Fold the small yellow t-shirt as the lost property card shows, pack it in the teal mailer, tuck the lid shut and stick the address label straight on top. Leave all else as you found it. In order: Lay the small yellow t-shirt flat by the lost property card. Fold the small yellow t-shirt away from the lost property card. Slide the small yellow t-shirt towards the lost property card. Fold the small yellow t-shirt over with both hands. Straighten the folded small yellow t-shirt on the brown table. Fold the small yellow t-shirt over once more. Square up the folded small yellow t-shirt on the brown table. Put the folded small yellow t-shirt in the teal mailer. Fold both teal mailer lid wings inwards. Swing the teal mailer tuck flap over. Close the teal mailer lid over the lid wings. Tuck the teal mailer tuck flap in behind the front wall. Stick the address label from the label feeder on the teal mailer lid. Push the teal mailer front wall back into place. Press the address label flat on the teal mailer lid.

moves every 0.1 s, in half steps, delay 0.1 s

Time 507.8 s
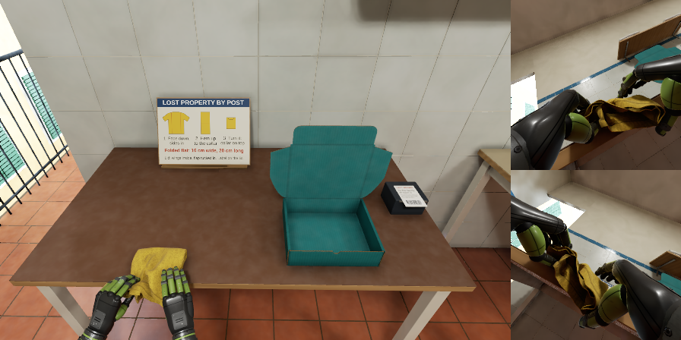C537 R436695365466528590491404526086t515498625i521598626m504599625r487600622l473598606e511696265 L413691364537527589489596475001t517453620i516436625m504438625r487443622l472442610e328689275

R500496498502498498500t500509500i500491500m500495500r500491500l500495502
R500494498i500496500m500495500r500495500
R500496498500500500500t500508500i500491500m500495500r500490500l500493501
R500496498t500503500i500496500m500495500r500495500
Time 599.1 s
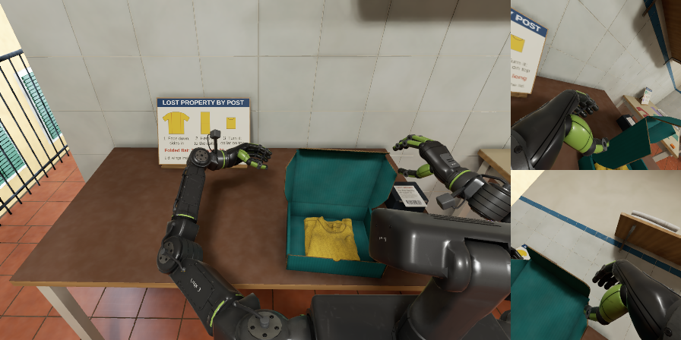C537 R599608406464558573484419557047t515516624i521578626m504578625r487578621l472580609e686633330 L509634442593530481480500402057t515488624i521417625m504416625r487416622l473415609e454647357

R543498507477484515500 L503496494
R537502510476484517500 L504498496500504500500
R535504510474484515500 L504496496500506500500r500501500l500501500
R531506509474484515500 L505494493
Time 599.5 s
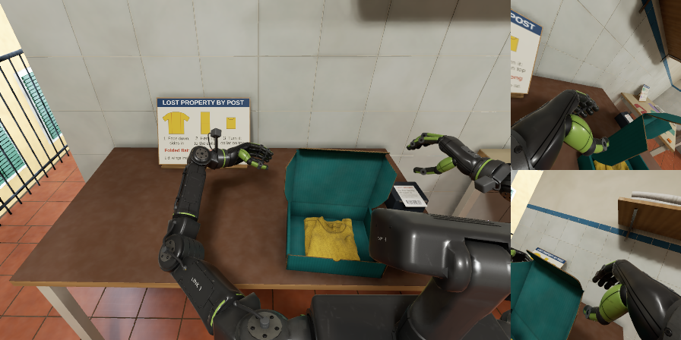C537 R610608406449566555484430569047t515516624i521578626m504578625r487578621l472580609e690630320 L510633441592531478476500403055t515488624i521418625m504418625r487417622l472415609e455646358

R531510509474484515500 L503496494500504500500t500499500i500501500
R527514509474484515500 L502496496500504502500m500501500
R523514509475484515500 L504496496500506502500r500501500
R521516508475486515500e497504510 L506496495
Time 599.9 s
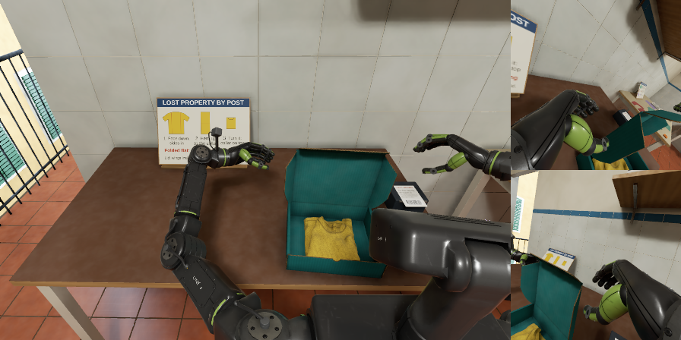C537 R616610408436568534482443580047t515516624i521578626m504578625r487578621l472580609e690631320 L511633440591532474473500404054t515488624i521419625m504418625r487418622l473416609e456645359

R517516506474486515500e497502512 L506496495502504500500t500499500i500501500l500501500
R513516507474484515500 L505496493502506500500
R509518507475484515500 L505496493500506500500r500501500
R505524511474488517500 L505494493502506502500m500501500
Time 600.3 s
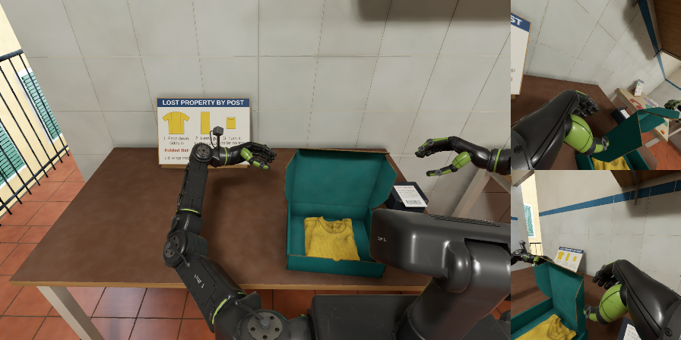C537 R620614409425565514478456587047t515516624i521578626m504578625r487578621l472580609e689632323 L512632439590532471469500405053t515487624i521420625m504419625r487419622l473417609e457645360

R502530516472492517500 L505494493504506502500r500501500l500501500
R497536527472496517500 L505492491504508502500t500494500i500503500m500502500
R494542535472496517500 L507492491504510500500t500499500i500501500m500501500r500501500
R493544541474496519500 L509492491504508500500t500493500i500504500m500502500
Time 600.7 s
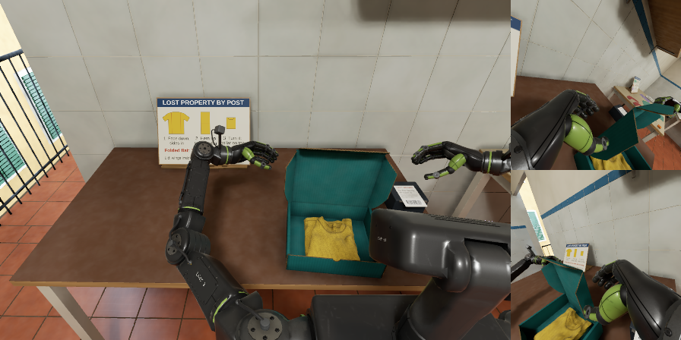C537 R620620413417556496477472593047t515516624i521578626m504578625r487578621l472580609e687635328 L513632438588534467464502407051t515486624i521420625m504420625r487420622l472418609e458644361

R491542545474496519500 L511492489504508502500t500501500i500501500m500501500r500501500l500501500
R491532543472496517500 L511492489504508502500i501500500
R488522538474496515500 L513494489504508502500i500499500
R477510525483498510500 L521496490502506500500
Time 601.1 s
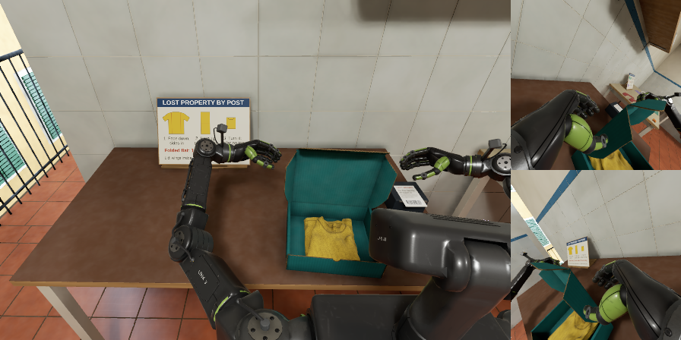C537 R619629422411542483476489596047t515516624i521578626m504578625r487578621l472580609e682640338 L515630436586535463459504409046t515483625i521423625m504421625r487421622l472419609e460643363

R465502512 L527496491
R460498504 L527498493
R462498500 L524498495
R478496498 L514500496
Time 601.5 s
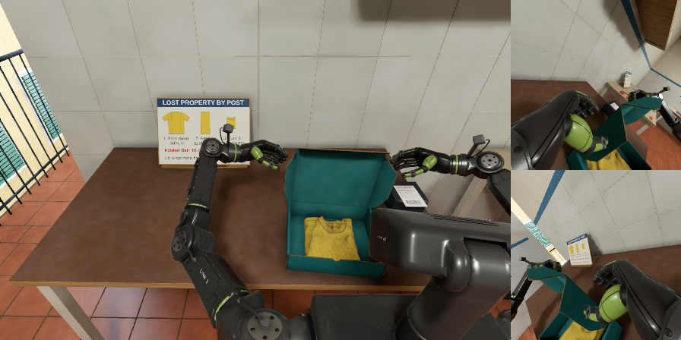C537 R612630426409536479475495597047t515516624i521578626m504578625r487578621l472580609e678641343 L521630435585536461456505410048t515484625i521422625m504421625r487421622l472419609e461644363

hold
L500498498
R500498496
hold
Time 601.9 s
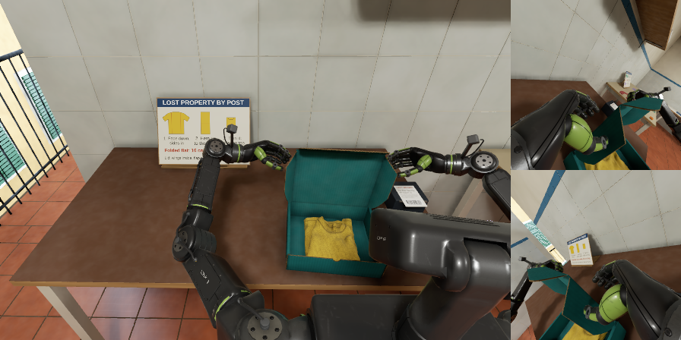C537 R609630426409537479476495597047t515516624i521578626m504578625r487578621l472580609e678641344 L523630435585536461456505410048t515484625i521422625m504421625r487421622l472419609e462645363

hold
R498498498 L498498498
R496498498 L496498498
hold
hold
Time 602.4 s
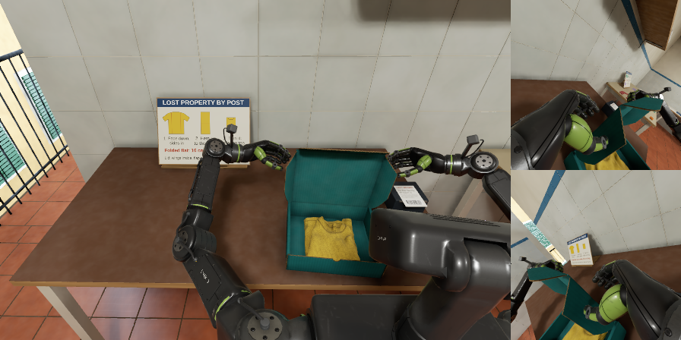C537 R609630426409536479476495597047t515516624i521578626m504578625r487578621l472580609e678641344 L522630435585536461456505410048t515484625i521422625m504421625r487421622l472419609e462645363

hold
R496496498 L504498496
R492496499500500502500 L508498495
R488498499e500494500 L512498497
R486498500e498496502 L514498496
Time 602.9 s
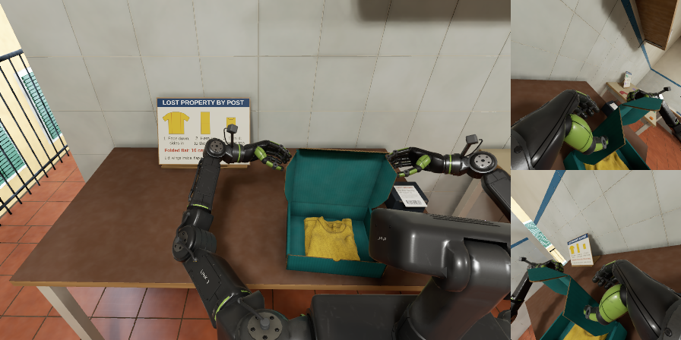C537 R608630426409536479476495597047t515516624i521578626m504578625r487578621l472580609e677641344 L523630435585536461456505410048t515484625i521422625m504421625r487421622l472419609e462645363

R486496500 L516498496
R482498498 L517498494
R482498498 L517498494
R482498498t500501500i500499500m500499500r500499500l500499500 L517498494t500499500i500501500r500502500l500501500
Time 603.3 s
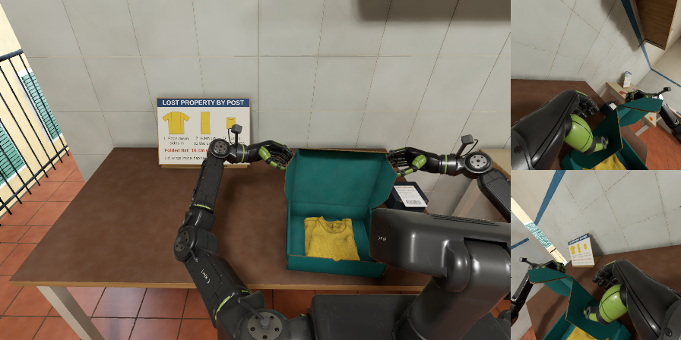C537 R606630426409536479476495597047t515516624i521578626m504578625r487578621l472580609e677641345 L526630435585536461456505410048t515484625i521422625m504421625r487421622l472419609e462646364

R482496498 L519498494m500501500
R480496498r500498500l500498500 L519498494r500502500l500502500
R480498498t501507499i500497499m500498499 L519498494t501492499i500504500m500502500
R479498496t502515498i500493499m500496499r500496500l500496500 L517498494t501483497i500508499m500504499r500504500l500504500e500496502
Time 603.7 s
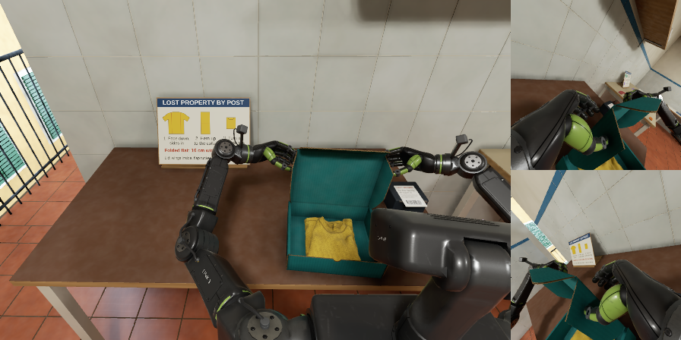C537 R601630426409536479476495597047t514516624i521578626m504577625r487578622l472579609e676641346 L530630434585536461456505410047t515485625i521423625m504422625r487422622l472420609e463646364

R481498496t503528493i500486497m500493498 L515498492t502471493i500514497m500508498
R483498494t503531491i500484497m500491498r500496500l500496500 L511498491t503469491i500516496m500510498r500505500l500504500
R487498493t503528490i500485496m501491498r500494500l500494500 L509498491t503474491i500515496m500509498r500506500l500505500
R489498493t502513496i500489498m500494500r500494500l500494500 L509498491t502489496i500508498m500503499
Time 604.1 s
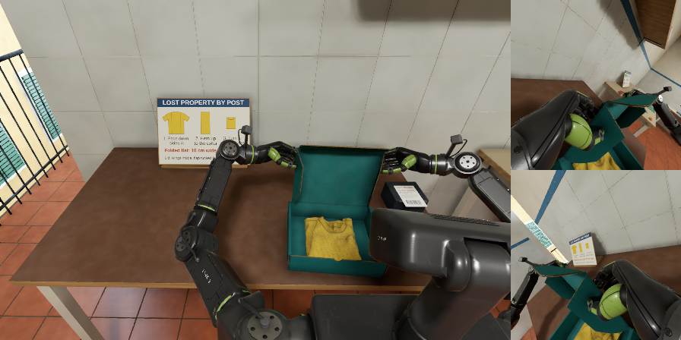C537 R598630426409536479475495597024t515532622i521569624m504572624r487574622l472576609e676641346 L533630433585536461456505410023t515468622i521431624m504428624r488426622l472424609e463646364

Rt501501501i500494500m500498501r500493500l500493500 Lt501495499i499508499m500503500r500507500l500508500
Rt500495502i500497500m500501501r500495500 Lt500501501i500504500m500500501r500506500
Rt500494502i500500501m500502501 Lt500505502i500501501m500499502
Rt500494502i500502501m500503501 Lt501505502i500498501
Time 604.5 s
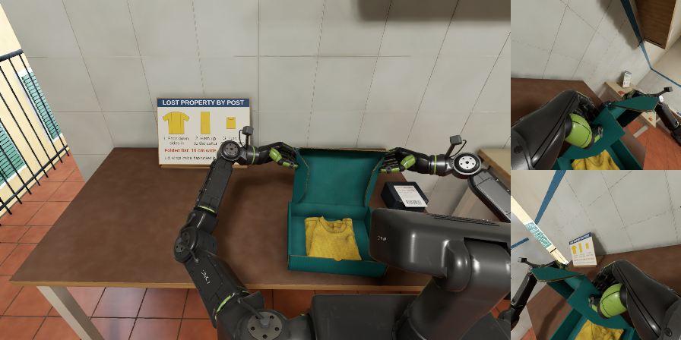C537 R597630426409536480476495597013t515536622i521564624m504565624r487566622l472568609e676641346 L534630432585536461457505410013t515463621i521436624m504434623r488434622l472432609e462647363

Rt501495501i500504501 Lm500498501
Rt501496501 Lt501503501
Rt501497501 Lt501503501i500498500
Rt501492502i500504501m500503501r500507500l500507500 Lt501511502i500494501m500496501r500492500l500493500
